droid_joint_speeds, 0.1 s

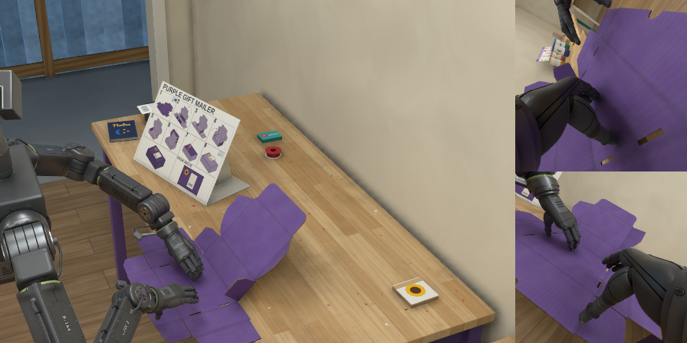R joints 3 52 -43 132 1 -46 64, 405 -115 828, 24 33 -91, 93 18 31, 81, tips 13 -13 102, 18 92 103, 4 92 104, -10 92 101, -23 88 86. L joints 55 40 -82 100 60 -39 -28, 495 58 792, 32 4 -95, -12 99 0, 74, tips 9 3 104, 12 -85 104, 3 -83 105, -10 -84 102, -23 -83 89. Torso joints 708. Base. Camera -15 -1617 2118, 35 79 -50, 92 -40 0

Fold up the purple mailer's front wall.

[-1.02, -0.37, 0.16, -0.04, -1.80, 0.51, 0.31, 0.00, 0.011, 0.011, 0.011, 0.000, -0.019, 0.010, -0.010, -0.008, 0.009, 0.000, -0.010, 0.000, 0.002, -0.017, 0.014, 0.09, -0.09, 0.01, -0.24, 0.67, -0.18, -0.39, 0.09, 0.000, 0.000, 0.000, 0.000, 0.000, 0.000, 0.000, 0.000, 0.000, 0.000, 0.000, 0.000, 0.000, 0.000, 0.000, 0.002, 0.000, 0.000, 0.00]
